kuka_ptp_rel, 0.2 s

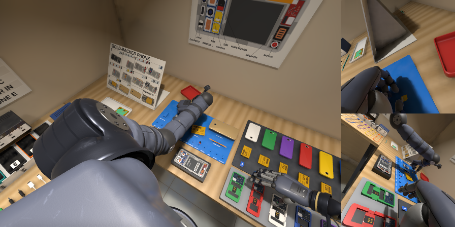R joints 26 25 -35 85 84 -76 -73, 460 -65 89, -4 26 -97, -13 96 26, 96, tips 15 -12 123, 21 106 124, 4 106 125, -13 107 122, -28 104 102. L joints 27 10 8 60 -34 -92 106, 527 461 13, 10 6 -99, 43 -90 -2, 6, tips 17 -32 107, 18 -62 108, 6 -43 74, -10 -40 66, -22 -39 59. Torso joints 814. Base. Head 51 51. Camera 97 59 716, 39 49 -78, 78 -62 0

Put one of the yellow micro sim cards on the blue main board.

R: PTP_REL {A1 -0.12, A2 0.11, A3 0.04, A4 0.25, A5 0.00, A6 0.03, A7 0.06}
L: PTP_REL {A1 0.57, A2 -0.03, A3 -0.01, A4 -3.20, A5 -0.15, A6 2.26, A7 1.49}
L: GRIP(6.5)
